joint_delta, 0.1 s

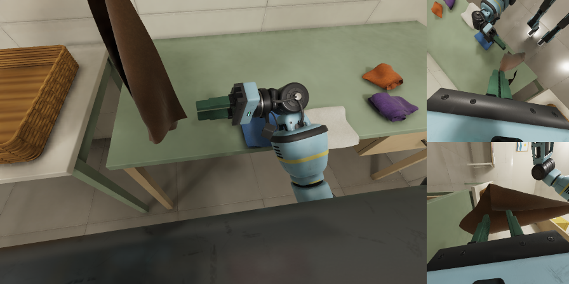R joints 48 5 -8 107 -88 82 25, 466 -23 972, -1 100 -2, -19 1 98, 36. L joints 139 26 -65 77 116 -105 -84, 500 90 1242, 0 -41 -91, -51 79 -35, 2. Torso joints 392. Base. Head -8 58. Camera 188 -10 1281, 52 -7 -85, -14 -99 0

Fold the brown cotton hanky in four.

R478484514504505483396500 L500500500500500500499498 E500500
